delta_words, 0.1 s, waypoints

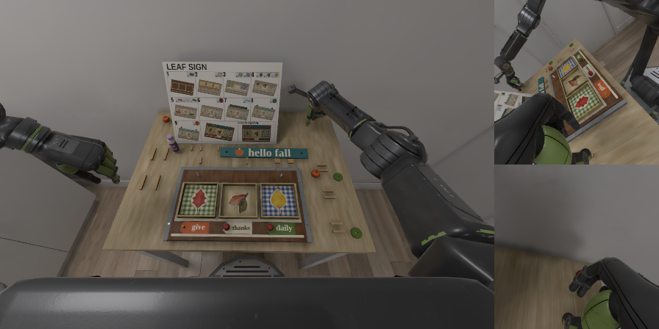R 272 562 610, -1 100 0, 51 0 86, 31, tips 15 24 124, 24 70 125, 6 70 125, -10 41 66, -21 39 60. L -353 408 228, 0 100 0, -100 0 1, 18, tips 15 -23 124, 15 -70 125, 6 -43 74, -10 -40 66, -21 -39 60. Base. Head 0 56. Camera 1405, 0 83 56, 100 0 0

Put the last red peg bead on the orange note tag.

R right 0 tipaway 0 close 1t500501500r500500500l500500499 L near 1 tipaway 0 close 1t500499500i500501500m500500499r500500499l500500499 B516489500 E505501
